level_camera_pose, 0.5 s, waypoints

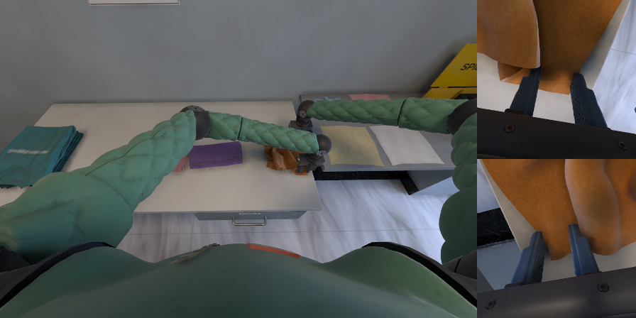R 326 764 647, 0 100 0, -100 0 0, 28. L 329 764 433, 0 100 0, 100 0 0, 34. Base. Head 0 56. Camera 1579, 0 83 55, 100 0 0
R581691412500600500400500500028 L582691358500600500600500500034 B500500500 E500500

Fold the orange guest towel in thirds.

R580692412500600500400500500019 L581692359500600500600500500020
